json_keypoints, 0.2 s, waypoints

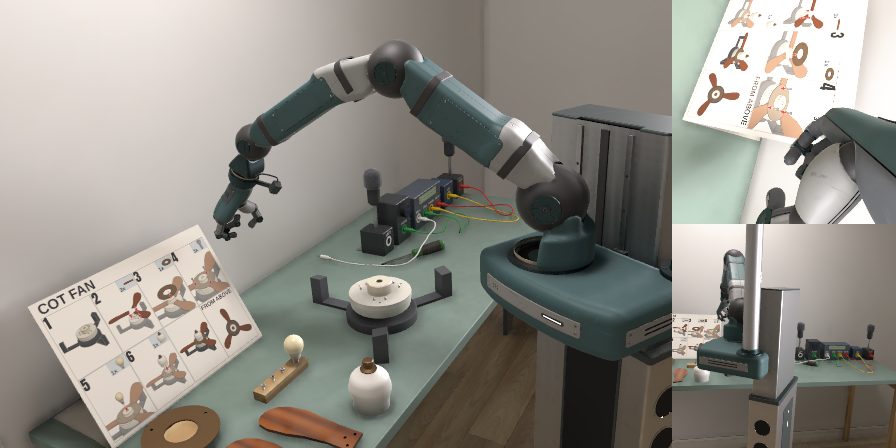R 434 -564 244, -36 -38 -85, 93 -14 -34, 18, tips 17 24 107, 17 70 108, 6 43 74. Base. Camera 760 699 746, -38 -85 -37, -89 44 -10
{"arm": {"points": [477.2, -518.5, 346.3, 416.2, -561.2, 250.4, 451.3, -566.3, 237.7], "thumb": [16.9, 23.8, 106.6], "index": [17.0, 69.6, 108.1], "middle": [6.3, 43.3, 74.3]}, "base": [0.0, 0.0, 0.000]}

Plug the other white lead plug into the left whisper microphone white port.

{"arm": {"points": [442.7, -561.4, 334.5, 383.8, -585.7, 231.0, 417.6, -599.6, 221.9], "thumb": [16.9, 23.6, 106.6], "index": [17.3, 69.2, 107.7], "middle": [6.3, 43.3, 74.5]}}
